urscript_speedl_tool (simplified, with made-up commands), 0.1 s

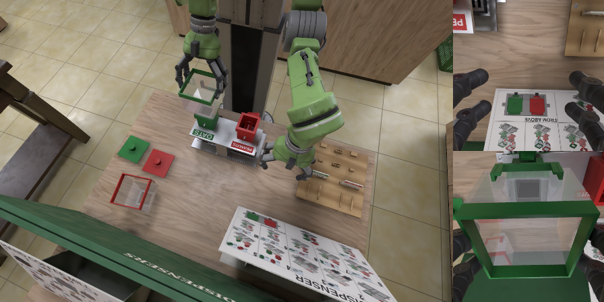R -90 485 421, -14 93 -35, 93 0 -36, 93, tips 19 -55 147, 18 54 147, -18 54 146, -18 -54 146. L 141 570 203, 0 100 0, 94 0 -34, 80, tips 19 48 147, 18 -48 146, -18 -48 146, -18 48 146. Base. Camera 1575, -3 91 40, 100 4 0

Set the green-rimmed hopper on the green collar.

right: speedl(in_tool([0.003, 0.001, 0.009, 0.00, 0.00, 0.00]), a=5)
right: rq_move(97)
right: set_thumb([0.000, -0.049, 0.014])
right: set_index([0.000, 0.059, 0.035])
right: set_middle([0.000, 0.059, 0.035])
right: set_ring([0.000, -0.060, 0.034])
left: speedl(in_tool([0.000, 0.000, 0.000, 0.00, 0.00, 0.00]), a=5)
left: rq_move(94)
left: set_thumb([0.000, 0.000, 0.000])
left: set_index([0.000, 0.000, 0.000])
left: set_middle([0.000, 0.000, 0.000])
left: set_ring([0.000, 0.000, 0.000])
set_base([0.000, 0.000, 0.00])
